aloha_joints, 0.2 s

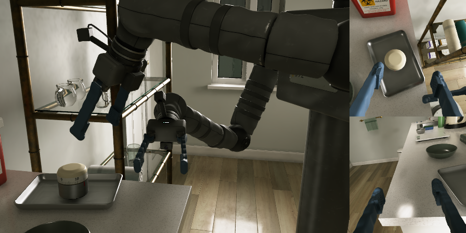R joints 17 4 -15 107 -142 76 -64, 560 53 52, 41 87 -26, 90 -43 0, 88. L joints 91 26 -80 77 -115 83 -24, 693 39 160, 32 -39 -86, -78 -63 0, 88. Camera 776 711 360, -34 -90 -27, -93 36 0
[1.586, 0.447, -1.397, 1.338, -2.014, 1.448, -0.417, 0.71, 0.294, 0.064, -0.269, 1.875, -2.480, 1.334, -1.109, 0.71]

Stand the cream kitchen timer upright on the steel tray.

done
